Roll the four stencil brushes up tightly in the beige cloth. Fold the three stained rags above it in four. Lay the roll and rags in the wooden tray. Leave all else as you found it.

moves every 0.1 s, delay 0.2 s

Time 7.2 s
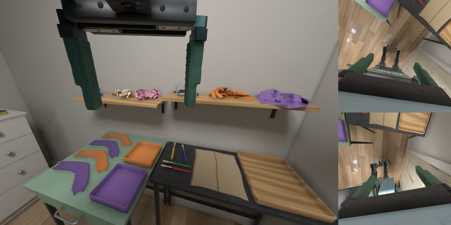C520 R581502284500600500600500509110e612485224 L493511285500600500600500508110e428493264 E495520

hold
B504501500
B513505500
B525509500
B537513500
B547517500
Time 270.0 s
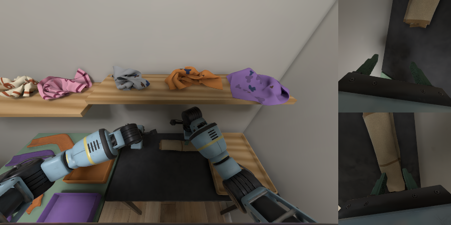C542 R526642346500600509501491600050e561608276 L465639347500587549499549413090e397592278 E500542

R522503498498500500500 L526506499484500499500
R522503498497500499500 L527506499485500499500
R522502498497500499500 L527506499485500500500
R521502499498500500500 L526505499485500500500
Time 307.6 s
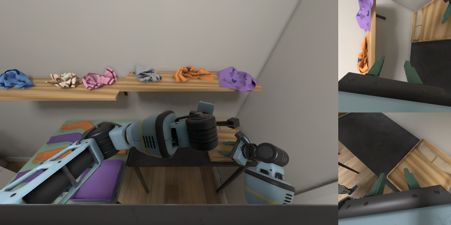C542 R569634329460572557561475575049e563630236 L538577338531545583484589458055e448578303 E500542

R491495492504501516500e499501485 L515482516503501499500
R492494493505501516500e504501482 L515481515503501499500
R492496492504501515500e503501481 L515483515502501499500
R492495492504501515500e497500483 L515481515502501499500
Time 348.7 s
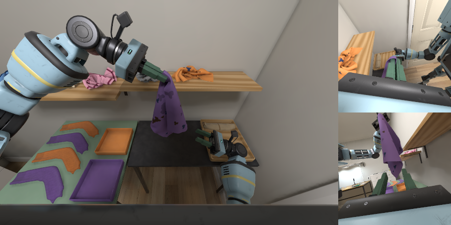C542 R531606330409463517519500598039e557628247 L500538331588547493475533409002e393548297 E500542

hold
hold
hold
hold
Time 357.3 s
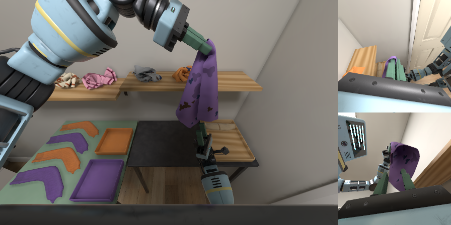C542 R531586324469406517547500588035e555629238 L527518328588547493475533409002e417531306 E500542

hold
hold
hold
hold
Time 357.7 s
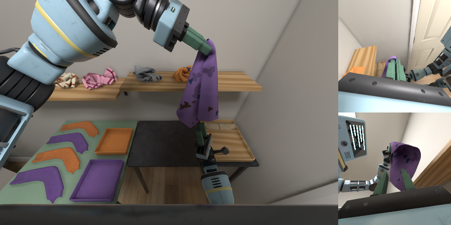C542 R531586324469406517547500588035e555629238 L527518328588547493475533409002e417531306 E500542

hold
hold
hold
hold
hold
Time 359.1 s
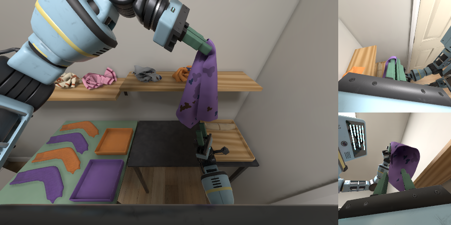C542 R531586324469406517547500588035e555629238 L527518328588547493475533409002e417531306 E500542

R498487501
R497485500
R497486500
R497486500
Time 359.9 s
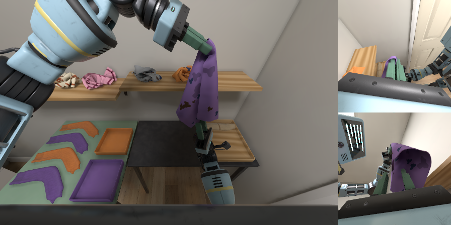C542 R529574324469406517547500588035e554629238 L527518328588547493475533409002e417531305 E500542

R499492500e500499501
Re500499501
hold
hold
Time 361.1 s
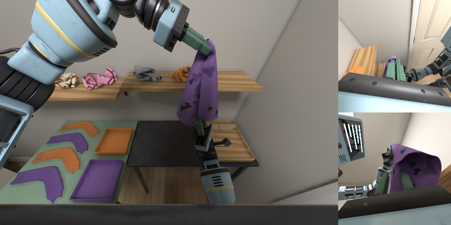C542 R528570324470406517547501588030e554629238 L527518328588547493475533409002e417531306 E500542

R500500500500500500495
hold
R500500500500500500495
hold
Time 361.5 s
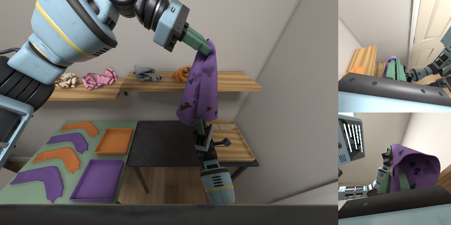C542 R528570324470406517548501588021e554629238 L527518328588547493475533409002e417531306 E500542

R500500500500500500495
hold
R500500500500500500497
hold
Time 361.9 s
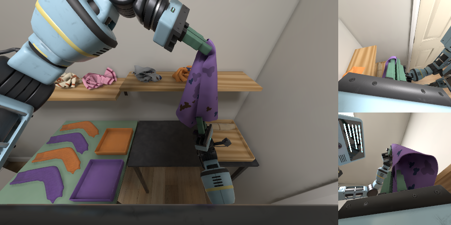C542 R528570324470406517548501588011e554629238 L527518328588547493475533409002e417531306 E500542

R500500500500500500497
hold
hold
hold
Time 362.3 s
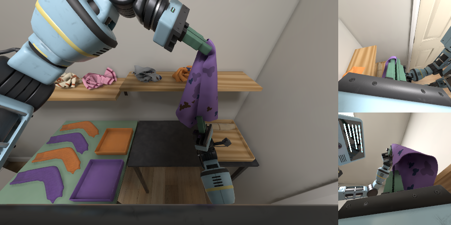C542 R528570324470406517548501588002e554629238 L527518328588547493475533409002e417531306 E500542

R500500500500500500497
hold
hold
R500500500500500500505
hold
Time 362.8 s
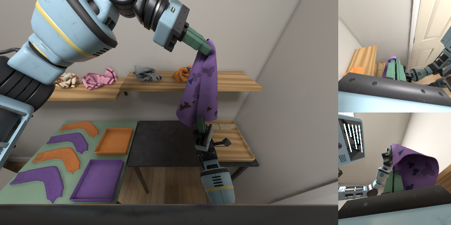C542 R528570324470406517548501588002e554629239 L527518328588547493475533409002e417531306 E500542

hold
hold
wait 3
R500503500499500497500 L496504499498498500500
R501505499497499494500e506502495 L491508497494496500500
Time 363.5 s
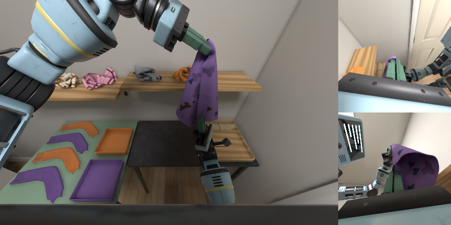C542 R528570324470406517548501588002e554629238 L527518328588547493475533409002e417531306 E500542

R501508499495498491500e507502491 L486512495491493500500
R501510499494498489500e510502490 L483514493489492500500
R502510498494497487500e513502490 L482515493487491500500
R502511499494497487500 L482517494486491500500
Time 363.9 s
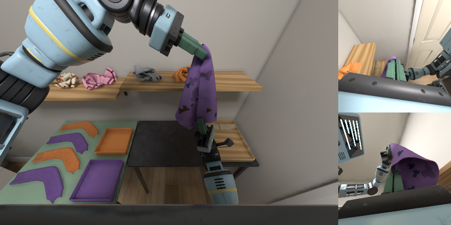C542 R528573324462410520546501589002e556630236 L524521327588546495481525405002e412532304 E500542

R502511499494498487500 L482516494487491500500
R502510498493497488500 L482516494488491501500
R501509498491494491500 L484515495489492501500e479501489
R501508498489492493500 L486514496490493500500
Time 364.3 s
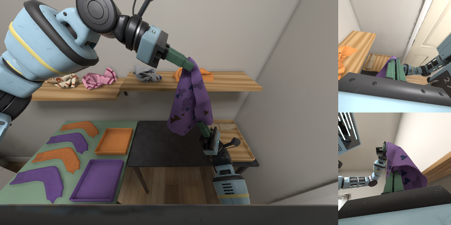C542 R529578323443423527543500590002e567630231 L515529324589546499496504400002e399536299 E500542

R501507497489491493500 L486514497490493500500
R501507497489491494500 L486514497490493500500
R501507497488492494500 L487514497491493500500
R501507497488492494500 L488513497491493500500
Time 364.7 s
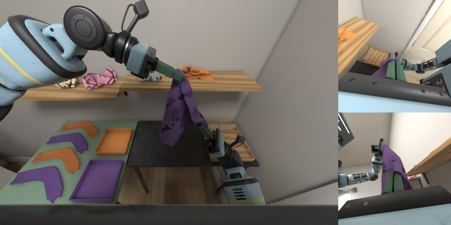C542 R529581322432434531534509594002e576629230 L509534322589546501506490401002e393537296 E500542

R501505498491493495500 L490510497493495500500
R501504498494495497500 L492508498495496501500
R500502499497497498500 L496504500497498501500
hold
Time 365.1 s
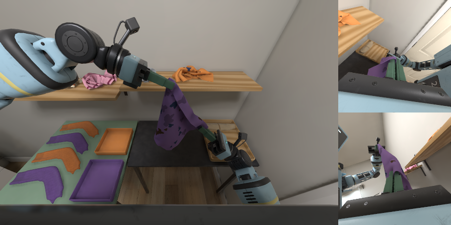C542 R530584321423445533524522594002e588627229 L504540321588547504516478404002e387539292 E500542

hold
L500500500
hold
hold
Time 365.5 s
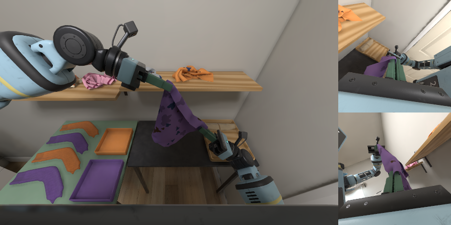C542 R530584321421447532522524594002e590626229 L503541321588548504518475405002e386539292 E500542

hold
hold
Re494502499
Re482505497
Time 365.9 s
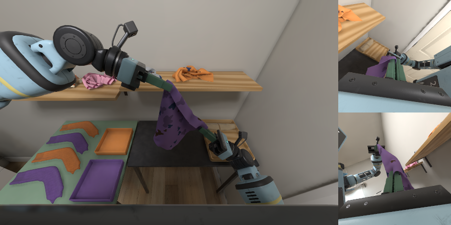C542 R530584321421447532522524594002e590626229 L503541321588548504518476405002e386539292 E500542

Re474507497
Re472507497
Re471507498
Re479504499
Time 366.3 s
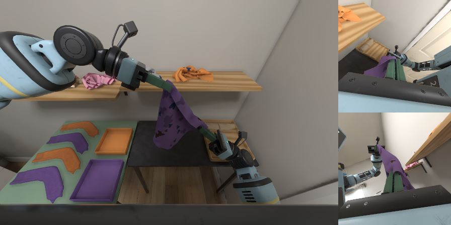C542 R530584321421447532522524595002e583628228 L503541321588548504518476405002e386539292 E500542

R500500499
hold
hold
hold
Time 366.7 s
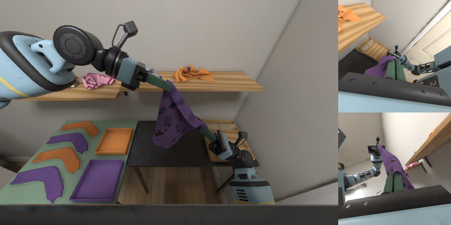C542 R530584321421447532522524594002e575630228 L503541321588548504518476405002e386539292 E500542

hold
hold
hold
hold
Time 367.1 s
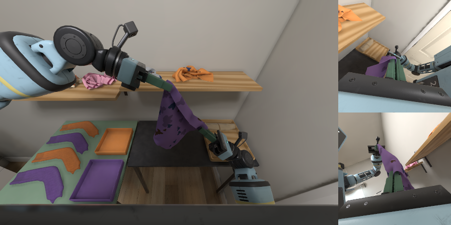C542 R530584321421448532522524594002e575630228 L503541321588548504518476405002e386539292 E500542

R500501500497498499500 L498503499498498500500
R500502499494497498500 L495507499496497500500
R500503498491496496500 L491510498493495499500
R500504498489495495500 L489513497491494500500
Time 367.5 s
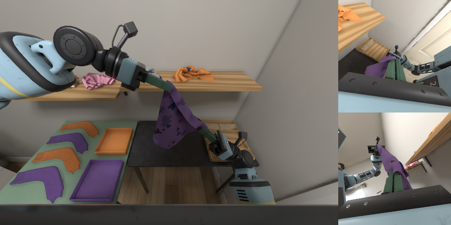C542 R530585321420449532521527594002e577629228 L502542321588548505519474405002e385539291 E500542

R500504497488494494500 L488514497491493500500
R500505497487494494500 L488515498491493500500
R500505497487494494500 L488515497491494500500e488501489
R500505497487494494500 L488515497491494501500
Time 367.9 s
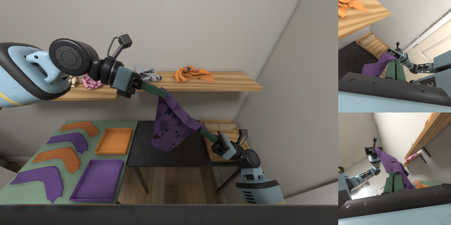C542 R530587320414462533516541590002e588627227 L498547320587548507528462412002e380541287 E500542

R499504498488495494500 L489514497491493501500
R499504498488496494500 L489515497491493500500
R499504497487497494500 L489516497491493500500
R499504497486497494500 L489516497491493500500
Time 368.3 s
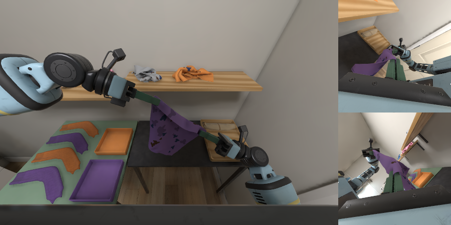C542 R529589318408476532514556582002e599622229 L493554318586550509537451421002e375542282 E500542

R499503497487497494500 L490516497491493500500
R498504497487497494500 L489517497490493500500
R498503497487497494500 L489517497490493500500
R499503497487497494500 L490515497491494500500
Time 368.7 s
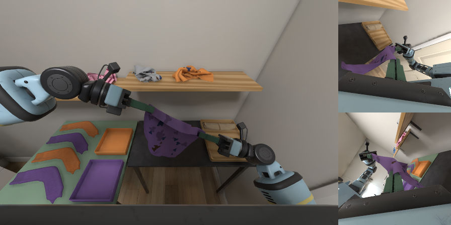C542 R529590317406490532516569571002e607618230 L488560317585551511543442431002e372543278 E500542

R499503498489498495500 L492512497493495501500
R500502499492498496500 L494509498495496501500
R500501499 L496505500497498500500
R500501499499500499500
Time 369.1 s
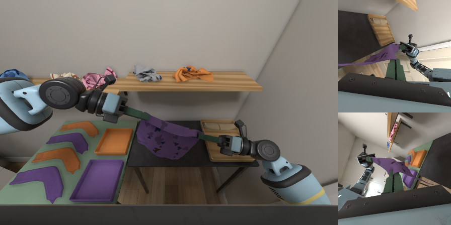C542 R528592316404504529520579557002e615612234 L484566316584553512550434444002e369545274 E500542

L500500500
hold
hold
hold
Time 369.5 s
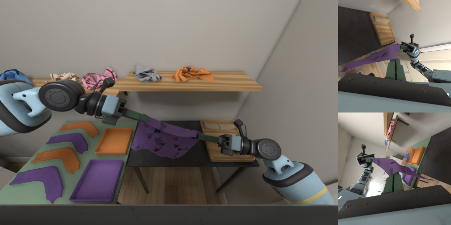C542 R528592316404507528522581555002e617610235 L483568316584553512551432446002e369546274 E500542

hold
hold
R500499500e490508499
Re480515497
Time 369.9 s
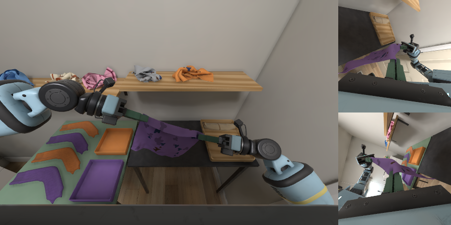C542 R528592316404507528522581555002e617610235 L483568316584553512551433446002e369546274 E500542

Re477517497
Re480514498
hold
R500500500
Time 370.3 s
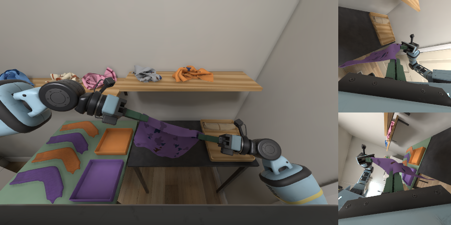C542 R528592316404507528522581555002e610616234 L483568316584553512551433446002e369546274 E500542

hold
hold
hold
hold
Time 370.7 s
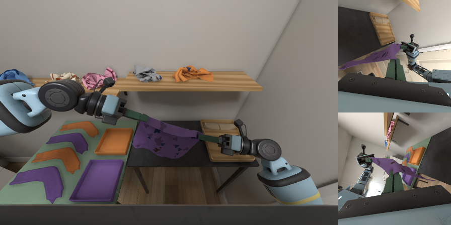C542 R528592316404507528522581555002e607617234 L483567316584553512551433446002e368546274 E500542

hold
hold
hold
Le501508501
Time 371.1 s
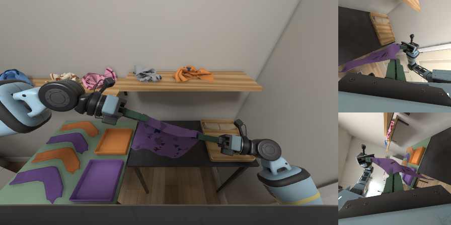C542 R528592316404507528522581555002e607617234 L483568316584553512551433446002e369546274 E500542

Le502517502
L500501500e502520502
Le503521502
Le504521502
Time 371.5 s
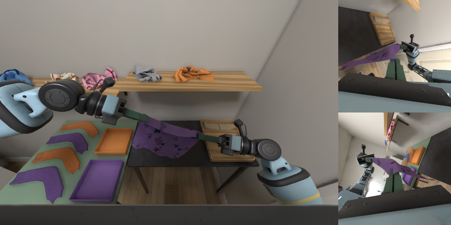C542 R528592316404507528522581555002e607617234 L483567316584553512551433446002e369549274 E500542

Le505522503
Le506523503
Le507523503
Le509523503
